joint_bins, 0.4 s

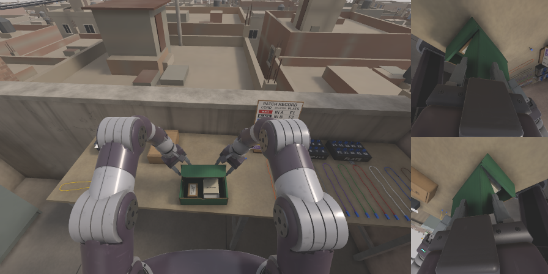R joints -2 30 29 81 34 41 15, 504 -88 172, 5 37 -93, -62 -72 -31, 56. L joints -1 38 17 86 33 43 12, 508 98 170, 1 -37 -93, 59 -75 31, 55. Torso joints 777. Base. Camera 26 -1 837, 72 -1 -69, -1 -100 0

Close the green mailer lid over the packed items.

126 124 145 140 144 112 109 151 128 123 138 141 136 116 119 146 128 128 128 128
